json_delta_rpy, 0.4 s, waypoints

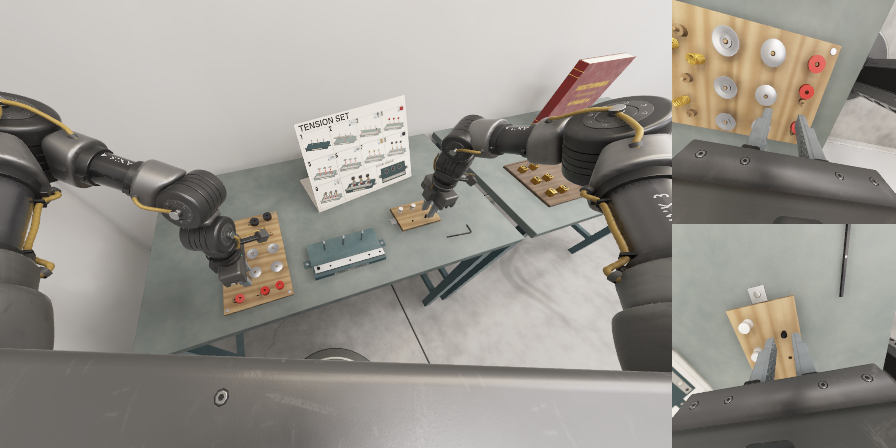R 618 -297 50, 1 0 -100, -94 -34 -1, 23. L 357 250 74, 1 -1 -100, -94 -33 0, 33. Base. Camera 124 2 642, 59 2 -81, 3 -100 0

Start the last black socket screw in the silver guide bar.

{"right": {"position": {"x": 0.4, "y": -1.9, "z": -22.1}, "rotation": {"roll": 0.0, "pitch": 0.0, "yaw": -0.5}}, "left": {"position": {"x": -0.7, "y": 0.3, "z": 0.1}}, "base": {"forward": 0.1, "left": 0.0, "turn_left": 0.0}}
